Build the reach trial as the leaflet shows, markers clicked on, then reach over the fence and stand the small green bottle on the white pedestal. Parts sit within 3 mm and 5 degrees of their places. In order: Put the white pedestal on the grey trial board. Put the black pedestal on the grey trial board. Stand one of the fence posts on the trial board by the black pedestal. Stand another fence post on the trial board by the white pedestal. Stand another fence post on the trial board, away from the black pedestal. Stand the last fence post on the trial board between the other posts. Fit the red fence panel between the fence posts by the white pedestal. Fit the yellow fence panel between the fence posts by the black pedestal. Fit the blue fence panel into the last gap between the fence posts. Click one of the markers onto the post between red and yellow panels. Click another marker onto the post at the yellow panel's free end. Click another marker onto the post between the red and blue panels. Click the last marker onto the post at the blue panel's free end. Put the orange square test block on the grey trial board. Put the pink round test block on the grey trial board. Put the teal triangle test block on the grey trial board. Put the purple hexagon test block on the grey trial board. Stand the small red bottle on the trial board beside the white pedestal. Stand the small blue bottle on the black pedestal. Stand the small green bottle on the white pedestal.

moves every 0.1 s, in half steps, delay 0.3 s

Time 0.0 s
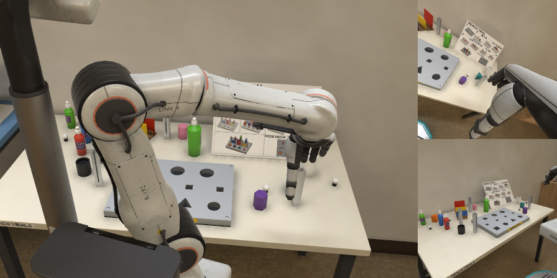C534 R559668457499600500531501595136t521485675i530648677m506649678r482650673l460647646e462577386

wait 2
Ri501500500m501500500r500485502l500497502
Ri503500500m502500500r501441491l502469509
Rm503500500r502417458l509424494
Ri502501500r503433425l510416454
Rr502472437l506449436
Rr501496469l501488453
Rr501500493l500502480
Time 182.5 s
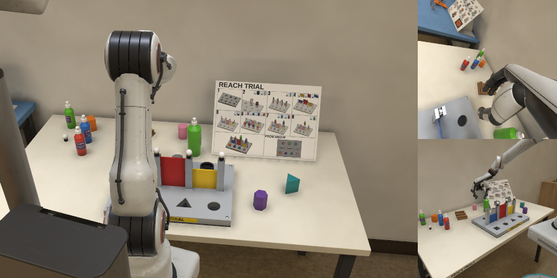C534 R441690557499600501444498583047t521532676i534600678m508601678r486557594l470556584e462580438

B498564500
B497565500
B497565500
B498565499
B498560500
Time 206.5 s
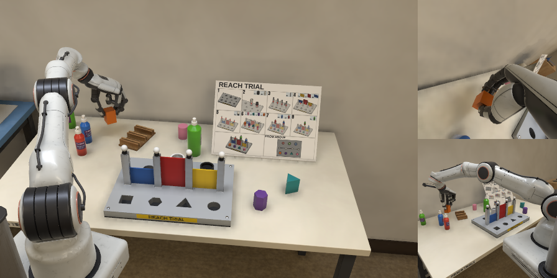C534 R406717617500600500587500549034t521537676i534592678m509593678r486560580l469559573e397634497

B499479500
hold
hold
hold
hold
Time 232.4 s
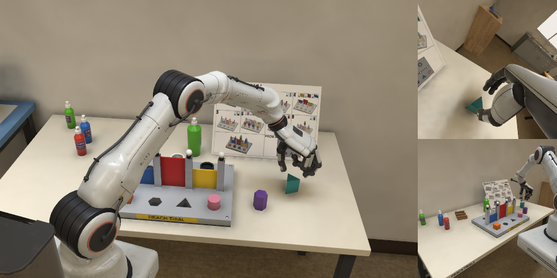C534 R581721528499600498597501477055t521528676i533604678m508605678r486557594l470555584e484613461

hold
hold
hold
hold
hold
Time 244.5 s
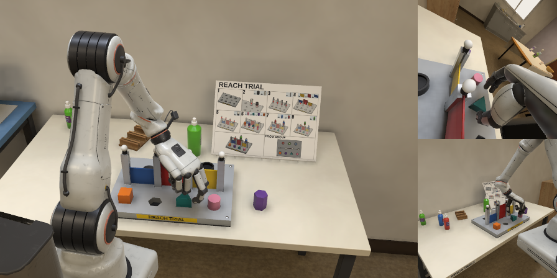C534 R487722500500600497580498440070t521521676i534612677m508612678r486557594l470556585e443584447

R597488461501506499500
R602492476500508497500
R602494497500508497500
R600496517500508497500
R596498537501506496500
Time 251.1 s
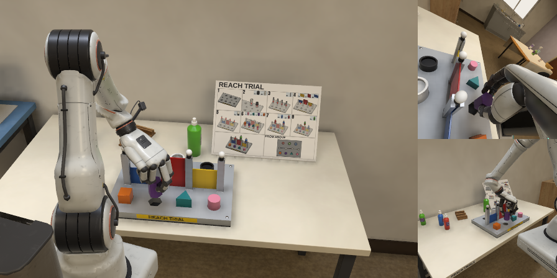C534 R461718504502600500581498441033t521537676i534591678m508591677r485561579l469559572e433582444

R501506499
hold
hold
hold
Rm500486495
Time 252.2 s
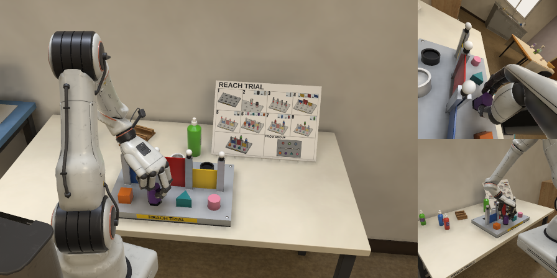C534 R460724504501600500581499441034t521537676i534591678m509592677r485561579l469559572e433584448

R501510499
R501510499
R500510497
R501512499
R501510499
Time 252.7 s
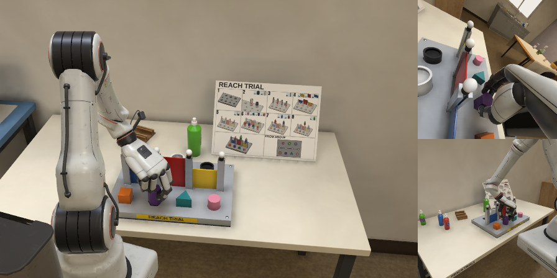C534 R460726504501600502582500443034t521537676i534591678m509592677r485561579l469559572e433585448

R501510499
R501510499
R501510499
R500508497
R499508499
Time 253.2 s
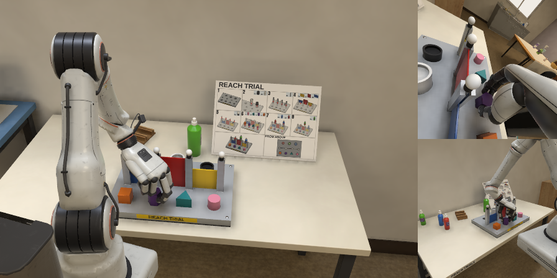C534 R460729504501600502582500443034t521537676i534591678m509592677r485561579l469559572e433586451

R500506500
R501502499
hold
hold
R501498499
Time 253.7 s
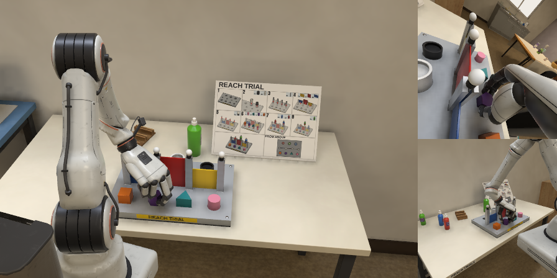C534 R460732504501600502582500443033t521537676i534591678m509592677r485561579l469559572e433587452

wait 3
Rt502524493i498487496m500490496
R501500499t500507499i499496499m500497499
R501502499t500499500i500501500m500501500
Rt500499500i500502500m500501500
Rt500499500i500502500m500502500
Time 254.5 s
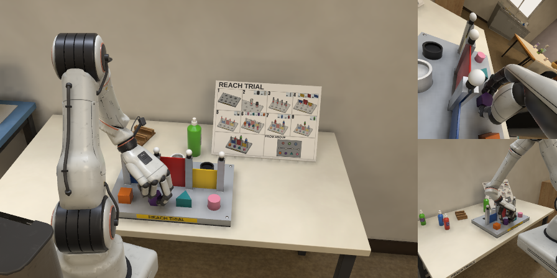C534 R460732504501600502582500443034t521536676i534591678m509592677r485561579l469559572e433587452

Rt500498500i500502500m500502500
Rt500495500i500507500m500508500r500499502l500499502
Rt501490500i500513500m500512500r500498506l501498505
Rt501487500i500516500m500515500r500498504l501498504
Rt501492500r500498508l501498507
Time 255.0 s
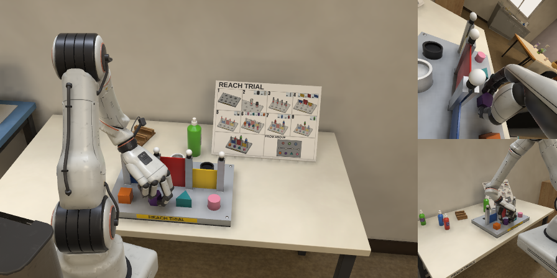C534 R460732504501600502582500443040t521533676i534594678m509595677r485561579l469559572e433587453

Rt500497500i499505500r500500506l500499505
Rr500500505l500500504
Rr500500503l501500502
Rr500500503l501500502
Rr500499502l501500502
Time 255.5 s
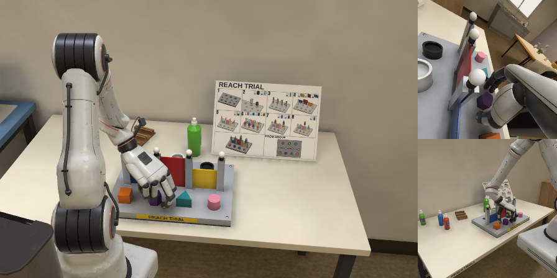C534 R460732504501600502582500443070t521521676i534612678m509611678r486558589l469556581e433587453

Rr500499502l501500502
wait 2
R500494497
R500484497
R501476499
R501470499
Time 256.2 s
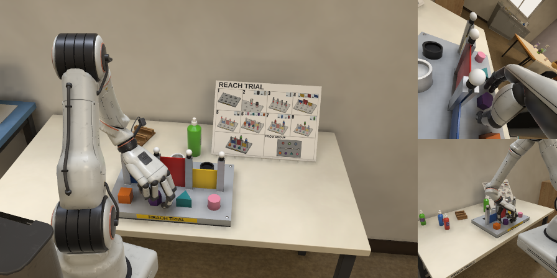C534 R460732504501600502582500443070t521521676i533612678m509612678r486557594l470556585e433587453

R501466499
R500458497
R499448499499498499500
R496426502500494500500
R491406508500490500500
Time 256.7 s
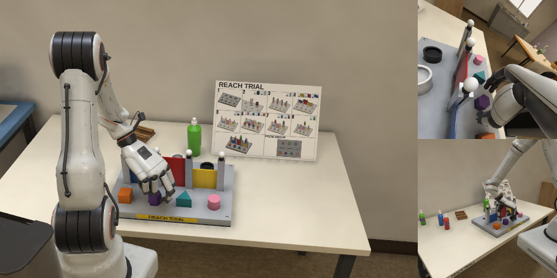C534 R460726504501600502582501443070t521521676i533612678m509612678r486557594l470556585e433584448

R484396515500486500500
R474400523497482500500
R462408536497480500500
R450420547500478500500
R438438557500478500500
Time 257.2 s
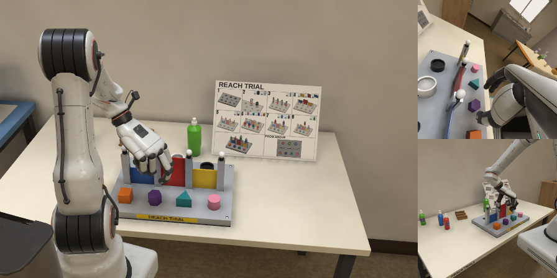C534 R458705506500600502586501449070t521521676i533612678m509612678r486557594l470556585e433578434

R430454566500478500500
R423476574500478500500
R421492574500478500500
R421506574499478501500
R419512575500478503500
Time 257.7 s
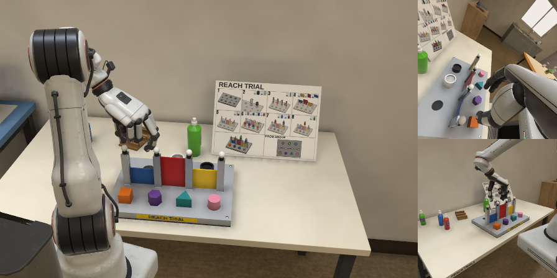C534 R444685520500600501594500467070t521521676i533612678m509612678r486557594l470556585e430578432

R422520575503476503500
R422524572503476503500
R422526572503478503500
R423526574503478503500
R422528572501476501500
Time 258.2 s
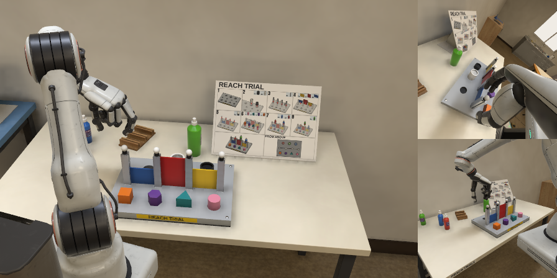C534 R422686540501600499599499487070t521521676i533612678m509612678r486557594l470556585e420586448

R422528572501476501500
R422528572503476503500
R423530574503478503500
R423532571503480503500
R427534566504482501500
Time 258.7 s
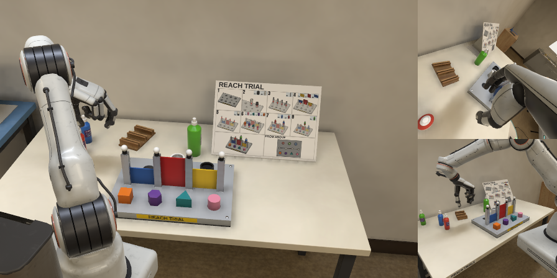C534 R401694560501600498600499508070t521521676i533612678m509612678r486557594l470556585e409599462

R439532556506488503500
R456530544503494503500
R472526528503496503500
R483524517
R492518506
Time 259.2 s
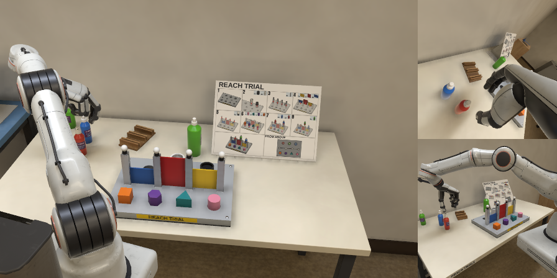C534 R381703579501600499597499524070t521521676i533612678m509612678r486557594l470556585e397625477

R499514501
hold
hold
hold
hold
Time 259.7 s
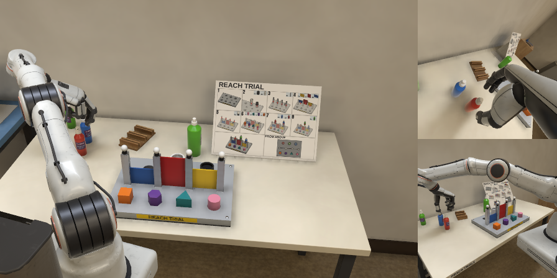C534 R378708582500600499597500525070t521521676i533612678m509612678r486557594l470556585e395630479

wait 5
R504508498t500504500i500497500m500497500
R507522501t500505500i500495500m500496500
R507538501500502500500t500505500m500496500
R504548501t500504500i500495500m500496500
R503548500t500504500i500495500m500496500
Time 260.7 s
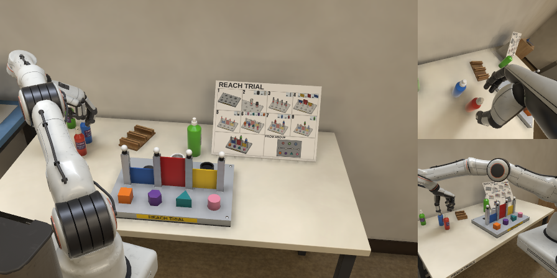C534 R378709583500600500597500525068t521522677i533611678m509611678r486557594l470556585e396630479

R501540499t500504500i500495500m500496500
R501528499t500504500i500495500m500496500
R501520499t500504500i500495500m500496500
R501512499t500504500i500495500m500496500
R501508499t500504500i500495500m500496500
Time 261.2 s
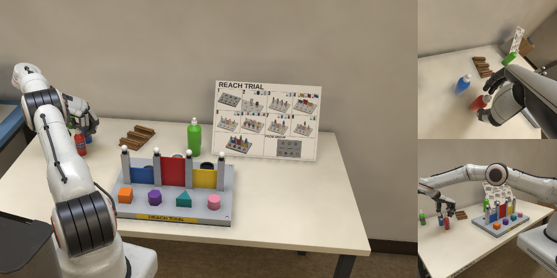C534 R379721583500600499597500524053t522529677i533603678m509604677r486557594l470556585e395636481

Rt500504500i500495500m500496500
R501500496t500504500i500495500m500496500
Rt500504500i500495500m500496500
Rt499500500i500495500m500496500
Ri500501500m500496501
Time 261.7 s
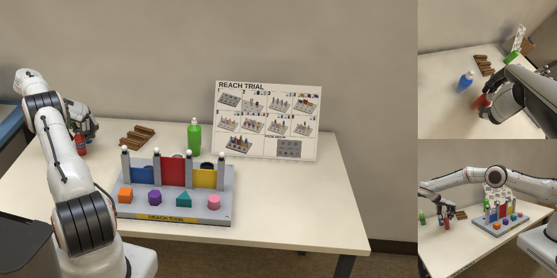C534 R379726584500600500597500524040t522535677i533594678m509597677r486557594l470556585e395637481

Rm500496501
Rm500495500
Rt501507498i500496499m500497498
Rt502519496i499490498m500493497r500500496l500500497
Rt502529492i498486496m499488495l501500496
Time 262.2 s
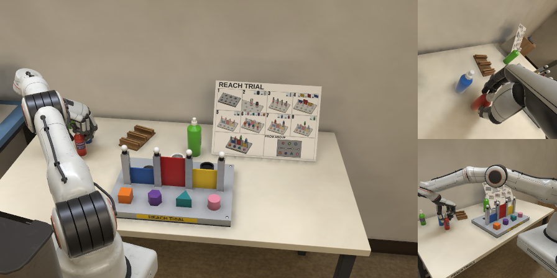C534 R379726583500600500597500524035t521535677i534592678m509591679r486557594l470556585e395637481

R501494499r500500496
R504484496t502523493i498489496m499488495r500500496l501501496
R511472494t502523494r500500496
R533462484501498501500t502525493i499488496r500501496l500501497
R558462471501494501500r500501496l500501497
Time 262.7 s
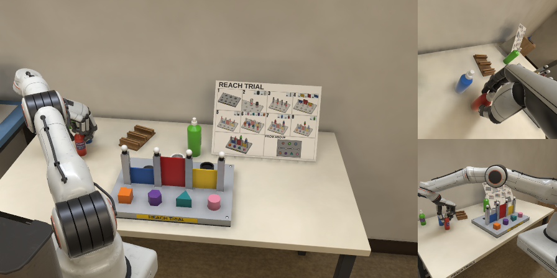C534 R379726583500600500597500524031t521539676i533590678m508590678r486557590l470556581e395637481

R580462462500490500500t502528491i498486496m500486494r500501496l500501497
R588468455500488500500t503533489i497484495m500484493r500501496l500501497
R594474452500486500500l500501497
R599476449500484500500r499502498l500501498
R601478450500486497500r499502498
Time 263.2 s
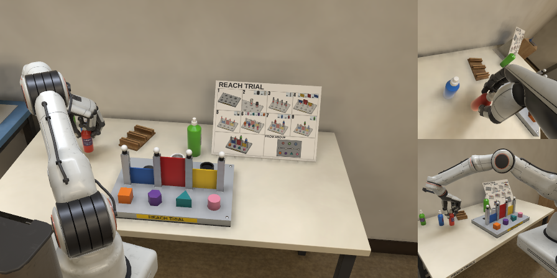C534 R390718578500600500596500529030t521539676i534590677m508590678r486558584l470558575e402618475

R603480450500486497500
R601482450499484499500
R602484449499484499500
R602486449501486499500
R603490450501486499500
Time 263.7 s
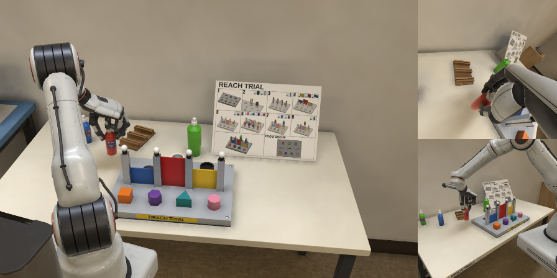C534 R416712566499600501591501543030t522539676i534590677m509590678r486560580l469559573e417595461

R591496455499490499500
R573504463499494499500
R548512476
R525520487
R510520495501500499500
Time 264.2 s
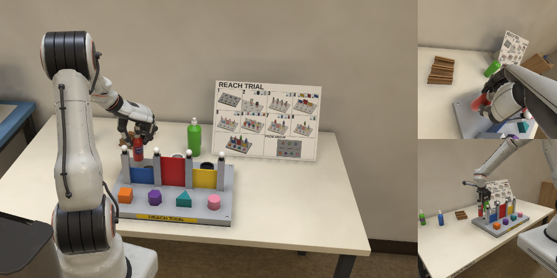C534 R443710553498600501584501555030t522539676i534590677m509590678r486560580l469559572e430584447

R503516497
R501508496
hold
hold
hold
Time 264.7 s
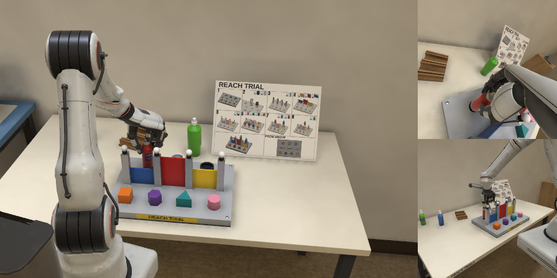C534 R449715550498600501583501556030t522539676i534590677m509590678r486560580l469559572e432584447

hold
R500498500
R500502500499500499500t502532490r500502499
R500508500498500496500
R499510499
R499510499
R501508499
